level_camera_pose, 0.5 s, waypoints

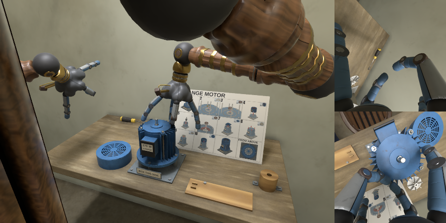R 8 378 774, -19 98 -3, -2 3 100, 3, tips 0 -11 163, 115 0 177, 0 11 162, -116 0 177. L -403 279 938, 5 57 82, -89 -34 29, 24, tips 0 22 163, 144 0 160, 0 -22 163, -146 0 157. Base. Camera 569, -1 39 92, 100 2 0
R502594444481598497498503600003t500500500i500500500m500500500r500500500 L399570485505557582411466529024t500500500i500500500m500500500r500500500 B500500500

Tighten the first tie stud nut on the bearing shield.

R502595444481598497498503600018t500491500i510500495m500509500r490500495 L399570485505557582411465529025i503500497
